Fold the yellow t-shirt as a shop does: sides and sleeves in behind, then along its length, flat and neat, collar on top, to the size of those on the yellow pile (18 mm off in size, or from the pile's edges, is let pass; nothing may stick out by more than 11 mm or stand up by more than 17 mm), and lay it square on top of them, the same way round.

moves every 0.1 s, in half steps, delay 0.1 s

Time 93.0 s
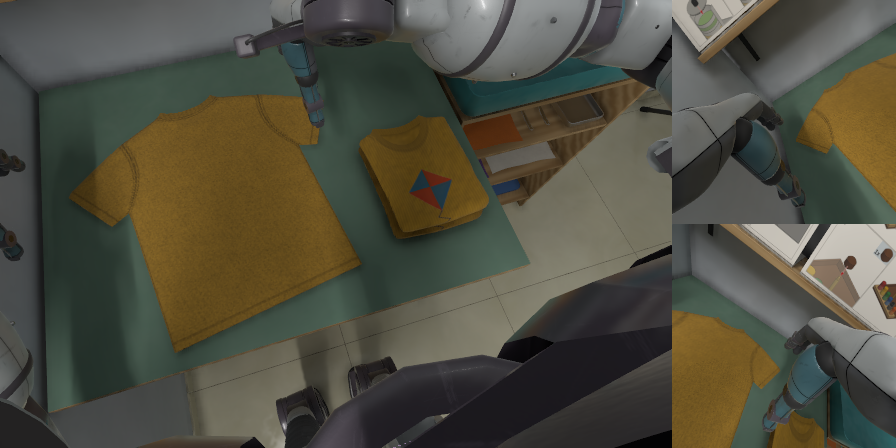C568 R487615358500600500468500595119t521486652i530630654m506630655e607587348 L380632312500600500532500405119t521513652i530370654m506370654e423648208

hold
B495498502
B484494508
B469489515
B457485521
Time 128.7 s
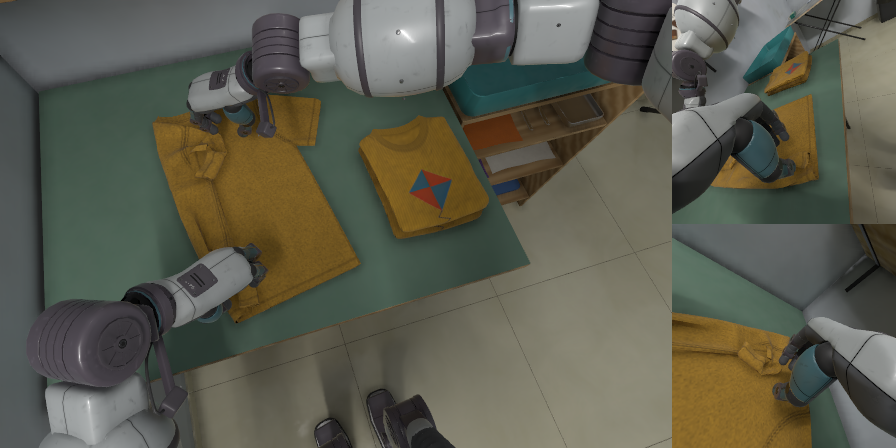C568 R449657368495599515403492524035t521530653i530586654m506586654e588578344 L459656286499599510438507422036t521470653i530414654m506414654e453647160

R512482498498528505500 L483488493498478501500e528504489
R513480500498528505500 L482490492498478501500e525502491
R515482499497526504500 L482492492500478500500
R514486497497524504500 L482496492500480500500
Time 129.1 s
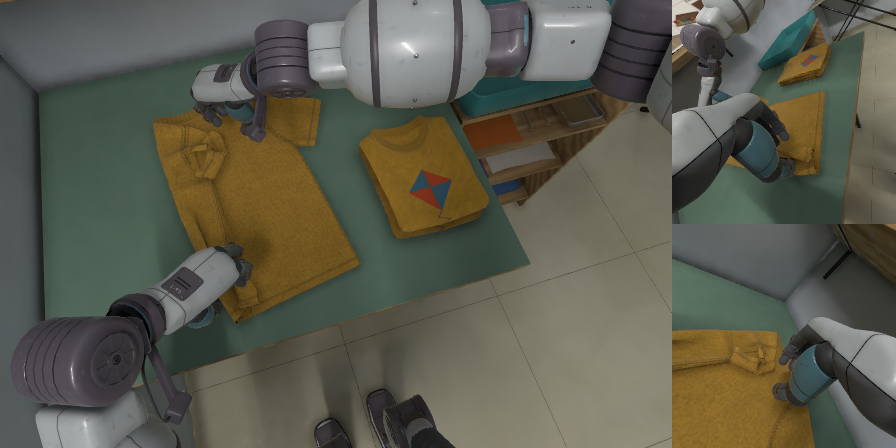C568 R452653367494599514410489542035t521530653i530586654m506586654e591582342 L455654285498600509451507413036t521470653i530414654m506414654e458647159

R512484501499524503500e511510494 L483496493498482501500
R512488501499522503500 L483496493498484501500
R512492501499518503500 L483498493500484500500
R512492501499516503500 L486500494500486500500
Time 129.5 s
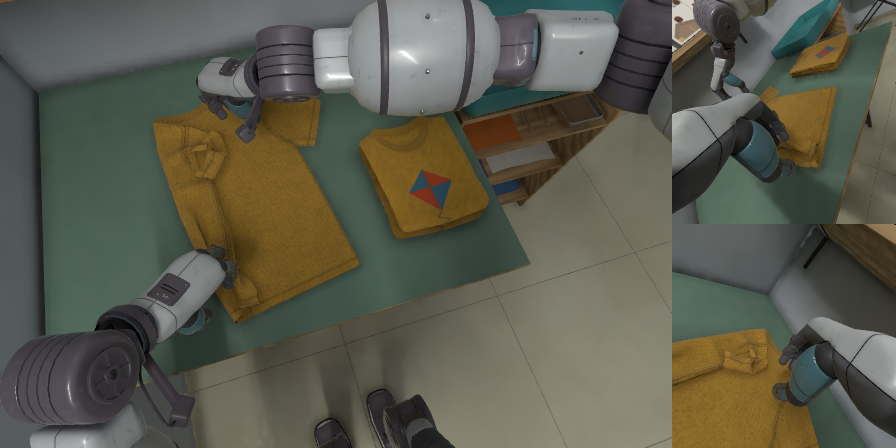C568 R455650367494599513420488559035t521530653i530586654m506586654e594586340 L451653283497600508465507407036t521470653i530414654m506414654e463647156

R510490502499514503500 L488498495500488500500
R506496499498508501500 L494500497
hold
L500500500
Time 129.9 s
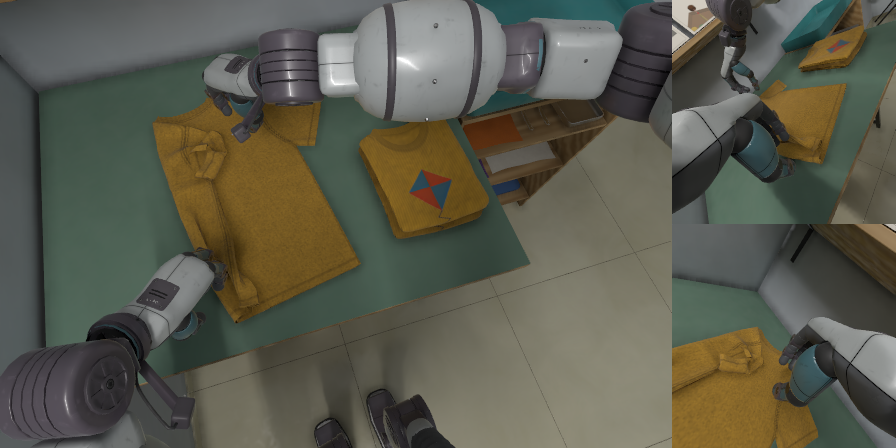C568 R457649367494599512426487565035t521530653i530586654m506586654e595587339 L449653282496600508472507404036t521470653i530414654m506414654e465647156

hold
Lt500497500i500501500m500501500
L505506502498500501500t500496500i500504500m500504500
L510510506497500499500t500493499i500503500m500501500
L515516508497502499500t500498500i500500501
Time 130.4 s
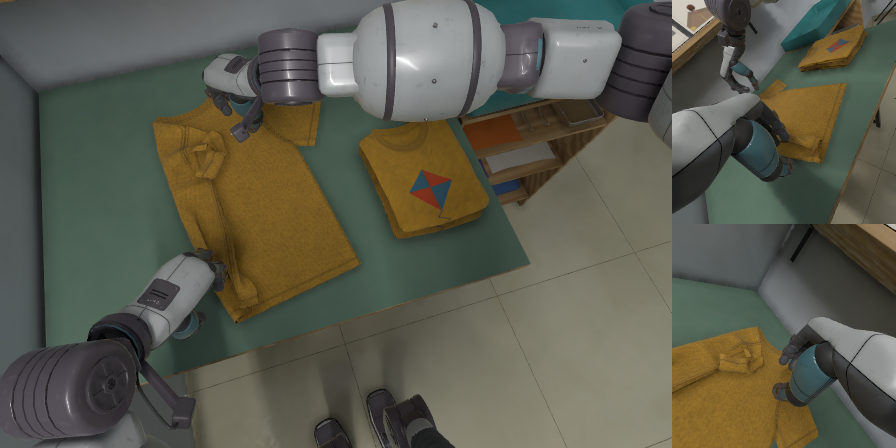C568 R457649367494599512425487565035t521530653i530586654m506586654e595587339 L449653282496600508471506404033t521468653i530415654m506415654e465647156

L515520508497502499500i500499500m500499500e486496496
L517522507496502497500t500495499i500504499m500502500e468492490
L517524507496502497500t500501500i500502499m500501500e478496496
L517528507496502497500t500499500i500501500m500499500e496500502
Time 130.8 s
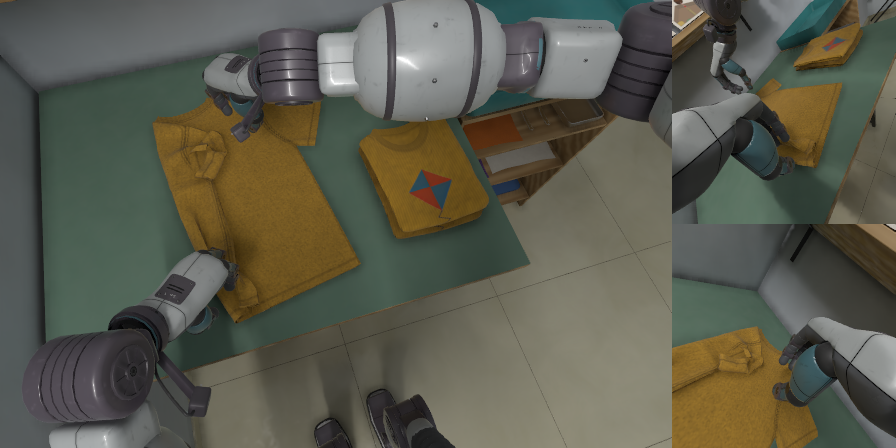C568 R457648367494599513425487565035t521530653i530586654m506586654e595587339 L453658284497600505470504405026t521464653i530418654m506416654e462647156

L516528509496502497500t500503501m500501501
L514526509496502497500t500502500
L510530506496502497500m500502500
L506530503496500497500
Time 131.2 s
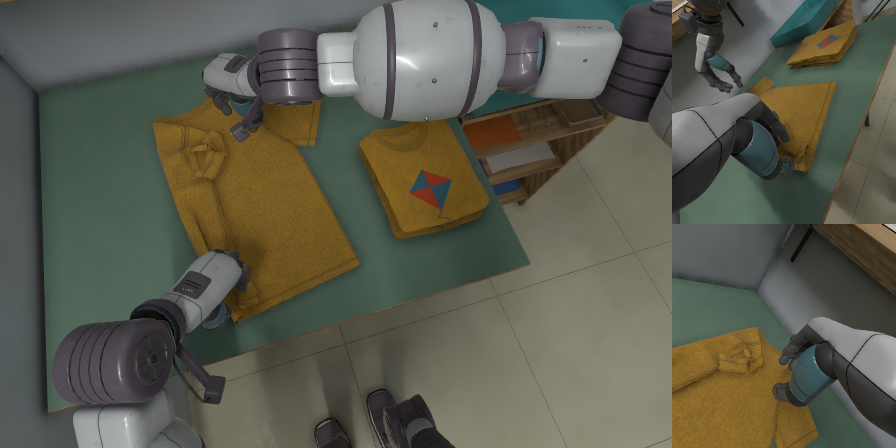C568 R457648367494599513425487565035t521530653i530586654m506586654e595587339 L456663285499600502469502405028t521466653i530418654m506417655e462647156

L505530502497500499500
L505528502
L503524501
L500520500
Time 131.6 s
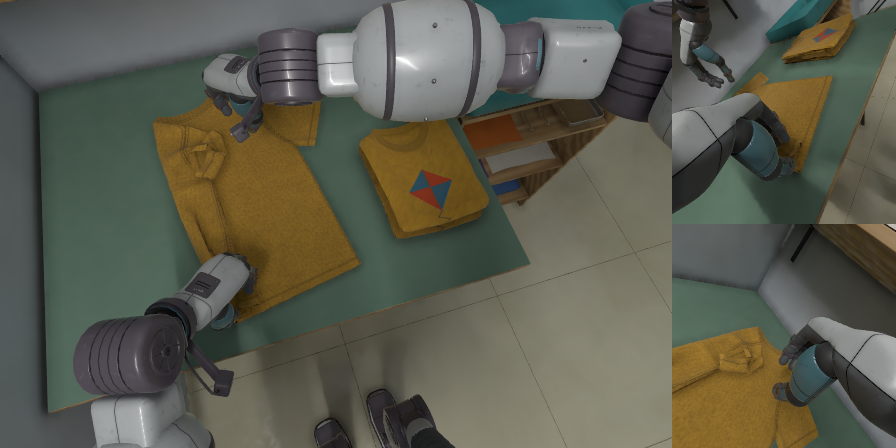C568 R457649367494599512425487565035t521530653i530586654m506586654e595587339 L457670286500600500469500405028t521466653i530418654m506418654e463647156

L500516500e510500497
L500510500
hold
hold
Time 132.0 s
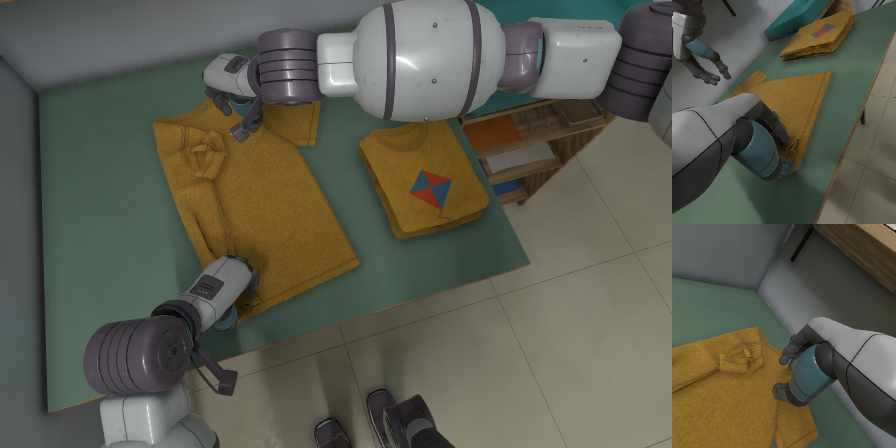C568 R457649367494599513425487565035t521530653i530586654m506586654e595587339 L458673286500600500469500405028t521466653i530418654m506418654e465647155

hold
L499502498505500497500t500497500i500503500m500503500
L498502496509500495500t500496500i500504500m500505500
L500502496508500498500i500504500
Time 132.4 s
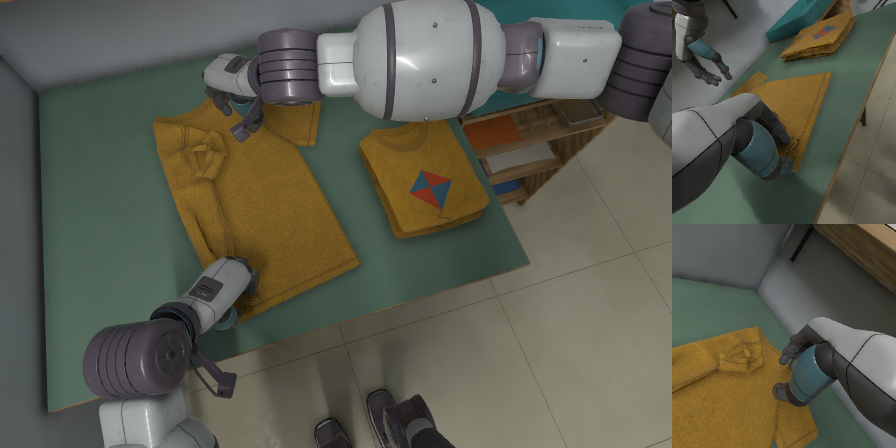C568 R457649367494599512425487565035t521530653i530586654m506586654e595587339 L457673286501600502469503405025t521465653i530419654m506419654e465647154

L501502497t500497500i500504500m500505500
L499502498500500500500t500497500i500504500m500505500
L499502498t500497500i500505500m500505500
L499502498t500497500i500505500m500505500
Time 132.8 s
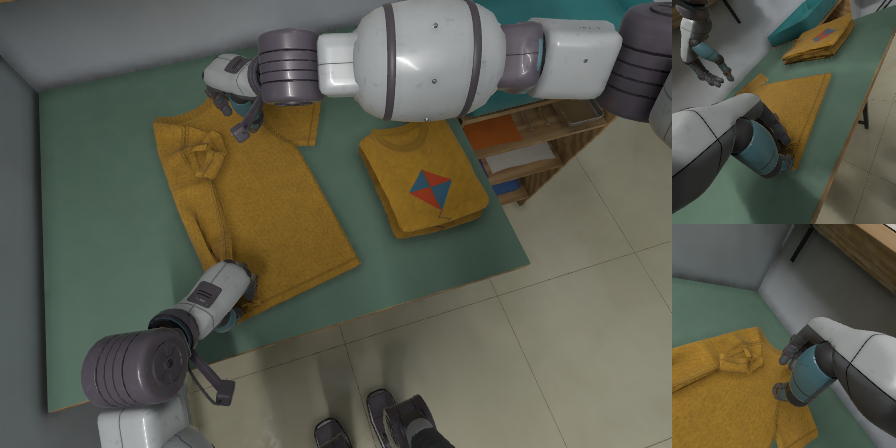C568 R457649367494599512425487565035t521530653i530586654m506586654e595587339 L457674285501600505468505405015t521460653i530424655m506426654e465646152

Lt500497500i500505500m500505500
L498500496t500497500i500505500m500505500
Lt500497501i500506500m500505500
Lt500497501i500506500m500505500
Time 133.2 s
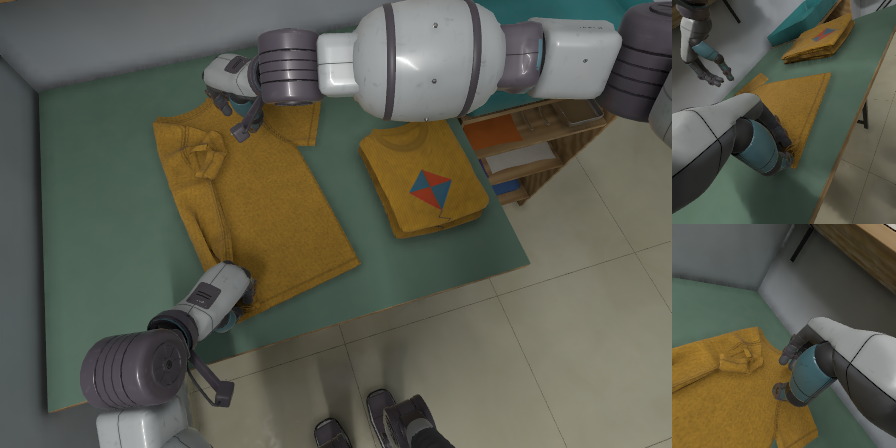C568 R457649367494599512425487565035t521530653i530586654m506586654e595587339 L457674285501600505468505405005t521457653i530430655m506432655e465646151

Lt500496500i500506500m500505500
Lt500494499i500507499m500505499
Lt500493500i500506499m500504500
Lt500494500i500505499
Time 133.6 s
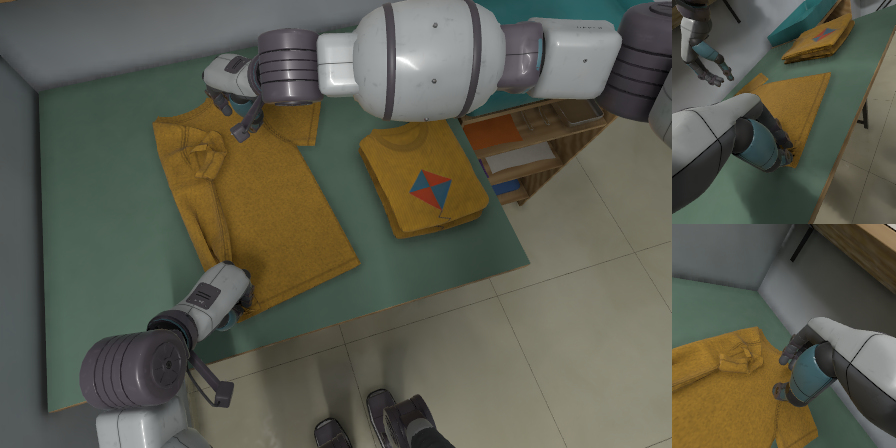C568 R457649367494599512425487565035t521530653i530586654m506586654e595587339 L457674285502600505468505405000t521454654i530435656m506438655e465646151

Lt500497499i500504499m499500500
Lt501487496i499511496m500505498
Lt502477492i498517493m501508496
Lt503470488i498522491m501510495
hold
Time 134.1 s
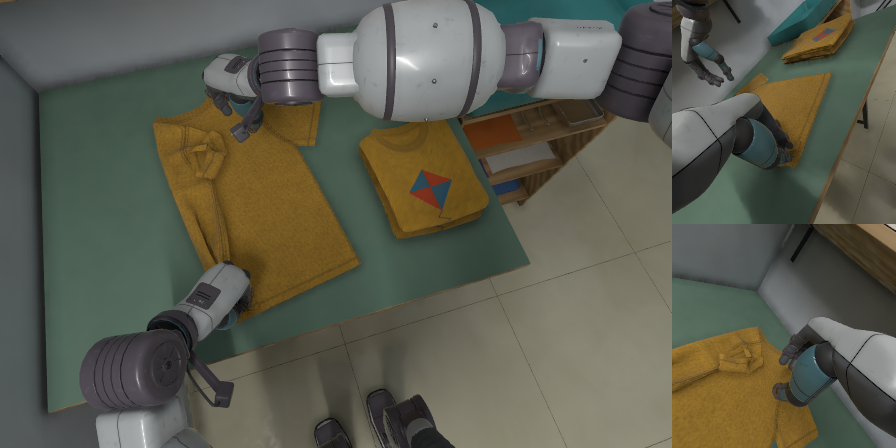C568 R457649367494599512425487565035t521530653i530586654m506586654e595587339 L457674285502600505468505405000t521452654i530435656m506441654e465646151

hold
hold
hold
L499494498503504501500
L500486496503506501500
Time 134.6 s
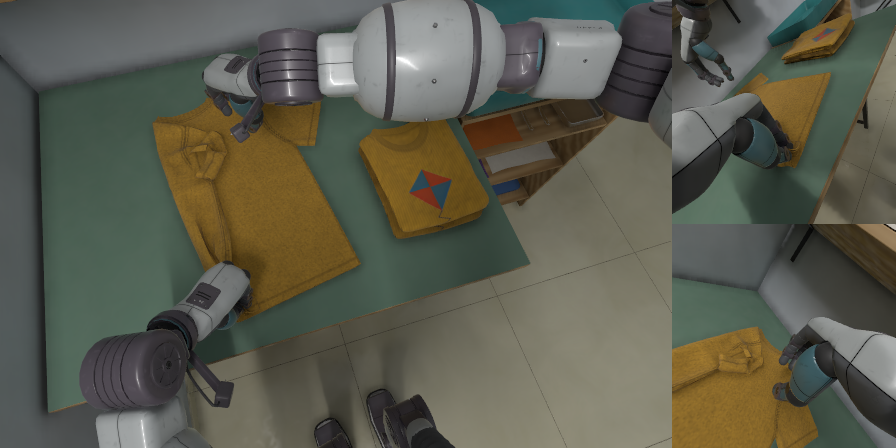C568 R457649367494599512425487565035t521530653i530586654m506586654e595587339 L457674285501600505468505405000t521450654i530436655m506444653e465646151

L500482496504508500500
L498480496505510502500
L497478495505510502500
L495478496507510501500t504473489
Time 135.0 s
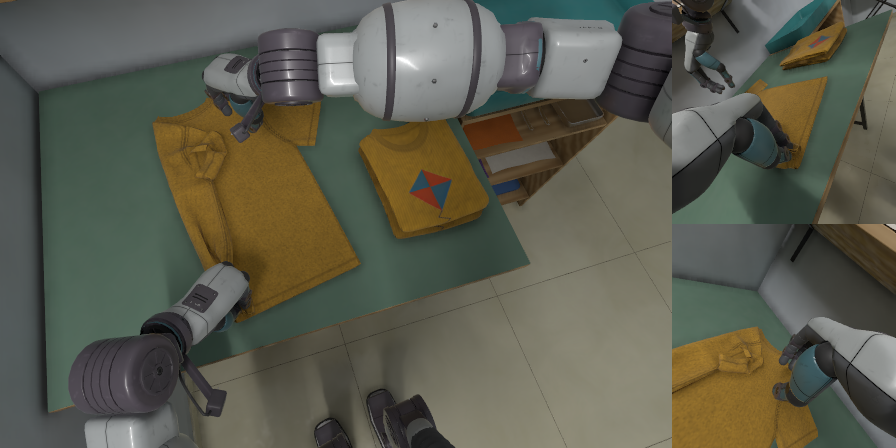C568 R457649367494599512425487565035t521530653i530586654m506586654e595587339 L457670284501600508463508408000t520450653i530437655m506444652e461645150

L494478494507512501500e479492491
L494478492507512501500
L494480492507512501500
L493484490507514501500
